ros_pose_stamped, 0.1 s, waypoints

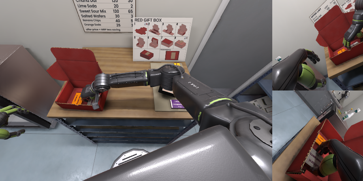R 491 105 874, 17 -4 -98, 39 92 3, 52, tips 17 15 126, 22 84 126, 3 80 125, -12 92 121, -28 93 108. L 382 345 1016, 41 -11 -91, -88 23 -42, 57, tips 15 -11 125, 23 -83 126, 6 -83 125, -10 -40 66, -21 -39 59. Base. Head -20 54. Camera 91 -22 1433, 55 -20 -81, -34 -94 0
right_pose: {position: {x: 0.4914, y: 0.1045, z: 0.8741}, orientation: {x: 0.197, y: 0.976, z: -0.004, w: 0.089}}
right_gripper: {position: 0.0518}
right_thumb: {thumb_x: 0.0171, thumb_y: 0.0154, thumb_z: 0.1264}
right_index: {index_x: 0.0220, index_y: 0.0843, index_z: 0.1261}
right_middle: {middle_x: 0.0031, middle_y: 0.0802, middle_z: 0.1246}
right_ring: {ring_x: -0.0122, ring_y: 0.0924, ring_z: 0.1214}
right_little: {little_x: -0.0277, little_y: 0.0935, little_z: 0.1077}
left_pose: {position: {x: 0.3819, y: 0.3453, z: 1.0162}, orientation: {x: -0.597, y: 0.772, z: -0.171, w: 0.133}}
left_gripper: {position: 0.0568}
left_thumb: {thumb_x: 0.0152, thumb_y: -0.0109, thumb_z: 0.1246}
left_index: {index_x: 0.0234, index_y: -0.0826, index_z: 0.1256}
left_middle: {middle_x: 0.0063, middle_y: -0.0828, middle_z: 0.1255}
left_ring: {ring_x: -0.0100, ring_y: -0.0402, ring_z: 0.0659}
left_little: {little_x: -0.0211, little_y: -0.0394, little_z: 0.0592}
base: {forward: 0.0000, left: 0.0000, turn_left: 0.000}
head: {pan: -0.343, tilt: 0.942}

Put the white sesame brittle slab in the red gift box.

right_pose: {position: {x: 0.4917, y: 0.1046, z: 0.8731}, orientation: {x: 0.197, y: 0.976, z: -0.005, w: 0.089}}
right_gripper: {position: 0.0654}
right_thumb: {thumb_x: 0.0170, thumb_y: 0.0056, thumb_z: 0.1269}
right_index: {index_x: 0.0220, index_y: 0.0938, index_z: 0.1261}
right_middle: {middle_x: 0.0031, middle_y: 0.0907, middle_z: 0.1251}
right_ring: {ring_x: -0.0122, ring_y: 0.1006, ring_z: 0.1214}
right_little: {little_x: -0.0277, little_y: 0.0995, little_z: 0.1047}
left_pose: {position: {x: 0.3817, y: 0.3448, z: 1.0165}, orientation: {x: -0.598, y: 0.771, z: -0.174, w: 0.132}}
left_gripper: {position: 0.0566}
left_thumb: {thumb_x: 0.0148, thumb_y: -0.0117, thumb_z: 0.1245}
left_index: {index_x: 0.0234, index_y: -0.0828, index_z: 0.1257}
left_middle: {middle_x: 0.0059, middle_y: -0.0830, middle_z: 0.1254}
left_ring: {ring_x: -0.0099, ring_y: -0.0410, ring_z: 0.0659}
left_little: {little_x: -0.0215, little_y: -0.0395, little_z: 0.0585}
base: {forward: 0.0005, left: -0.0007, turn_left: 0.001}
head: {pan: -0.336, tilt: 0.942}
